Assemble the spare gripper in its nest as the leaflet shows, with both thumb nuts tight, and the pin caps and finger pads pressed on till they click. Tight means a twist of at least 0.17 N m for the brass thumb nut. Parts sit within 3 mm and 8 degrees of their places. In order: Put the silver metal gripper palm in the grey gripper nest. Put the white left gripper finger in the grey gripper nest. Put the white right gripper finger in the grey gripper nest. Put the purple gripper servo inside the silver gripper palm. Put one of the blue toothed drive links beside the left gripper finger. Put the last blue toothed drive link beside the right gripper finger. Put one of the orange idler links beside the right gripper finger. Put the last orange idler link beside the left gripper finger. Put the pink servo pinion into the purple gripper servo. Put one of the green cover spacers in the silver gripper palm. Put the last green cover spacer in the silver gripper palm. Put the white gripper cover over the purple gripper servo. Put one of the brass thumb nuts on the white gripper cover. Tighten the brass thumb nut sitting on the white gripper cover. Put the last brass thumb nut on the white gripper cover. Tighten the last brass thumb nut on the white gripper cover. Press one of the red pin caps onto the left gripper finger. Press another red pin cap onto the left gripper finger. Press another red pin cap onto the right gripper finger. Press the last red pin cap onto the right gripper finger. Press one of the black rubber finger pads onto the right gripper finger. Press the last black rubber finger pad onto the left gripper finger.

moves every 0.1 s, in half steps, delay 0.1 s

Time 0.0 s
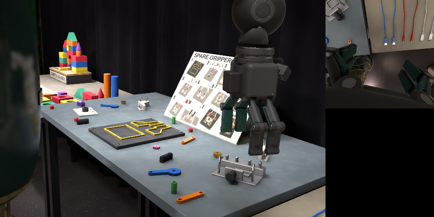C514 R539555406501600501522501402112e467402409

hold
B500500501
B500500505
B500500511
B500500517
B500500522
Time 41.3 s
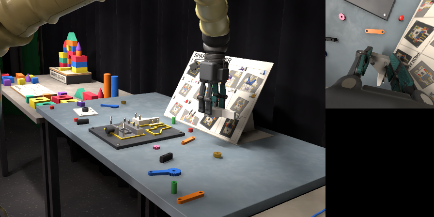C514 R538571533500600501572499569048e505465428

R419496532500428500500e502500511
R419498532500428500500e503500515
R419500532500428502500e503500517
R419500530500430502500e504500521
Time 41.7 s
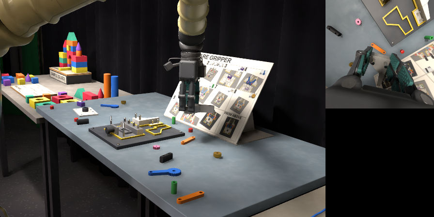C514 R523570539501600500532499595048e505465430

R419500530500430500500e504500523
R419502532502428500500e505502527
R419510530500430500500e506504534
R430536526500438500500
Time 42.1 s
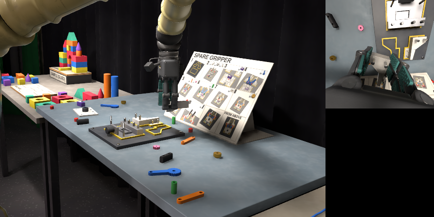C514 R503571547501600501471500596048e506464436

R443562522500450502500
R469570515502472502500
R489564506502490500500e514530523
R498544500
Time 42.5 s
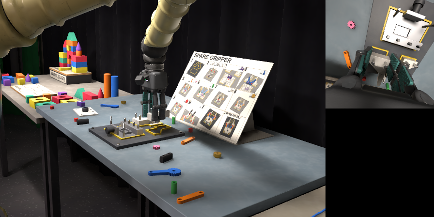C514 R493584551500600500444500583048e508468446

R500524498
R500510500
hold
R500500500
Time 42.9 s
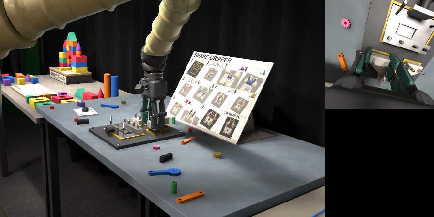C514 R493589551500600501444500583048e510471448

hold
hold
hold
R498500500
hold
R500500500
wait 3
R500500500
R502502502498500502500
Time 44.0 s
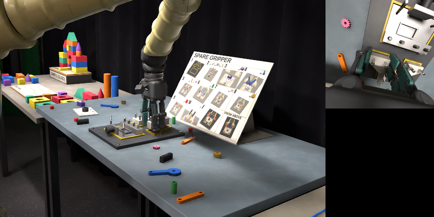C514 R493589550500600501444500583048e510471448

R502504502
R502508500
R500510500
R498508500
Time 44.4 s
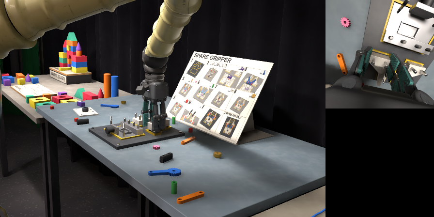C514 R494591551500600500444500583048e510472449

R500508500
R500510500
R500510500
hold
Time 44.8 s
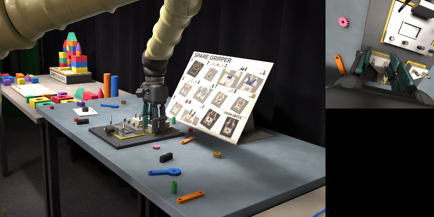C514 R494593550500600500444500583048e511473449

hold
R498502502500500500510
R500502502500502500505
hold
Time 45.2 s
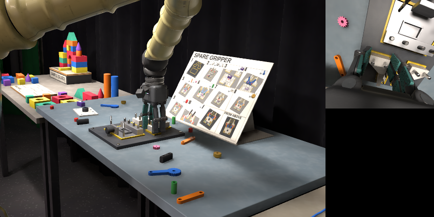C514 R494593551500600500444500583058e511473450

R500498500500500500500
R498498500
hold
hold
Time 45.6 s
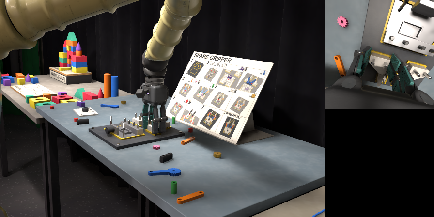C514 R494593551500600500444500583053e511473450

hold
R500490500
R500476500e498494489
R497454504e495486483
R495432505e489474482
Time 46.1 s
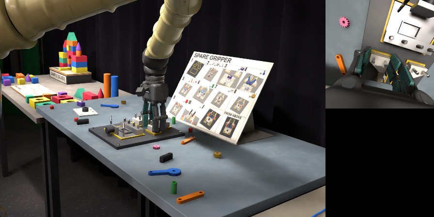C514 R494591551500600500444500583053e510472449

R480424523497498504500e485466505
R456432551495498507500e487468547
R437454576492498511500e491478584
R427480590490496512500e492490608
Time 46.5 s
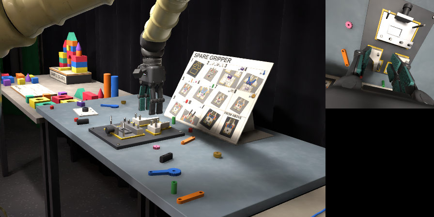C514 R489576556497600498443500582053e508466451

R422498594490496512500e490502620
R420502593492496513500e489510618
R420500593494496513500e485518613
R420500595491496515500
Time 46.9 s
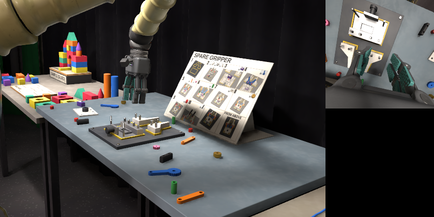C514 R473573576488599491441501581053e505465476

R420502595491496515500
R420502595492496513500e472528609
R420500593492496513500e468534606
R420502593492496513500e463536605
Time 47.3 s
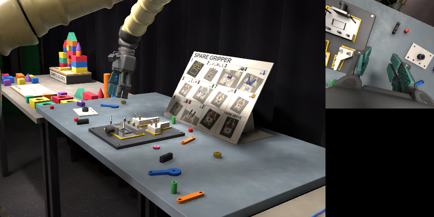C514 R455573596479596483438500579053e499470501

R422502594492498513500e457536602
R420500593492498513500e451538601
R420500593492496511503e448544598
R420500593492496511500
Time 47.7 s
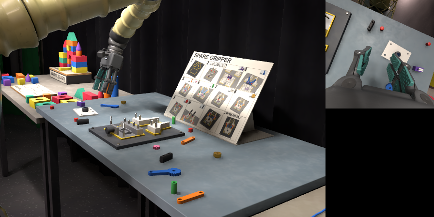C514 R438573617470592475436500577053e490478524

R420500593492496513500
R422502594492496513500
R425506590492498511500e423554588
R430516581492498509500e424562580
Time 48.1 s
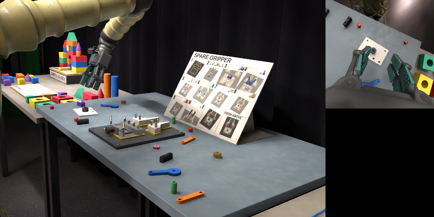C514 R420573637463587467434500575056e474488546

R446530563495498507500
R467546539497498506500
R487546518
R497532504
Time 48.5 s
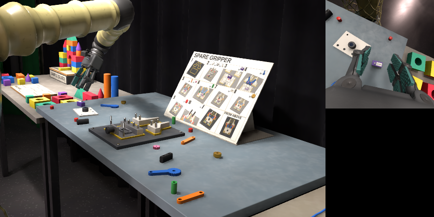C514 R408579651459583462432500574056e460501560

R500516500
R500508500
hold
hold
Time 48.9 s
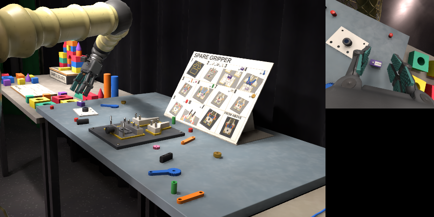C514 R407584652459583462432500574056e459504561

R502500498
hold
hold
hold
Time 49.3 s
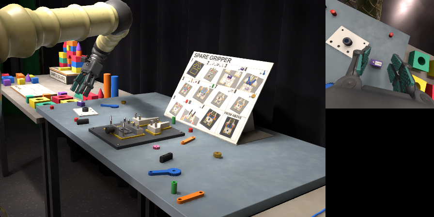C514 R408584652459583462432500574056e459504561

R501510496
R499520492
R499530494
R499532496498498500500
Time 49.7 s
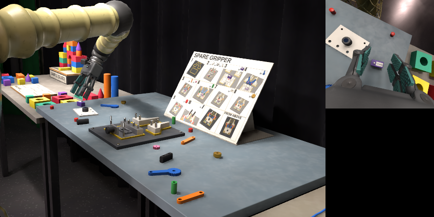C514 R408587651459583462432500574056e460504561

R498528498
R498520500
hold
hold
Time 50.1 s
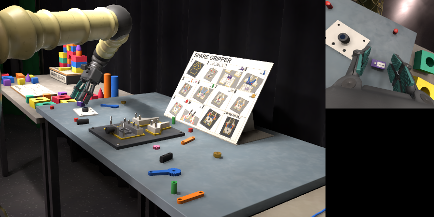C514 R408593650459583461432500573056e459508562

R500500500502500500490
hold
hold
hold
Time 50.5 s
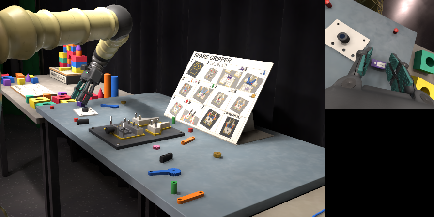C514 R408593650459583462432500573046e459508562

R500498500500500500460
R500498500500500500460
R500500500500500500460
hold
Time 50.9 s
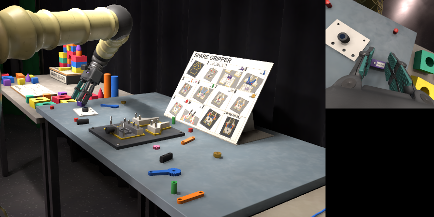C514 R408593650459583462432500573039e459508561

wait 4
R500500500
hold
hold
R500486500
R500466500
R502434500e508466489
R503410494e513456486
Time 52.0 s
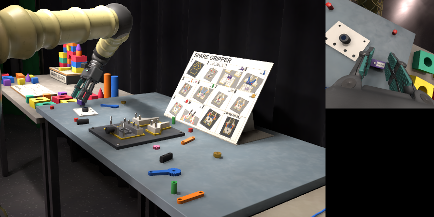C514 R408589651459583462432500573039e460506561

R515404474500502500500e530438469
R530416448e552436448
R547446423500504502500
R558478403498504502500
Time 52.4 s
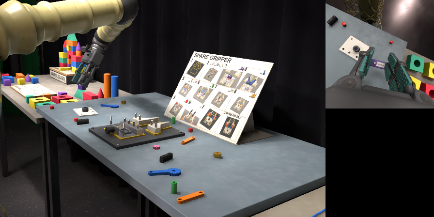C514 R411571645459584463432500574039e466493554

R562494395498504502500
R562498393498504502500
R562498395498504502500e574482404
R562500395498504500500e569486401
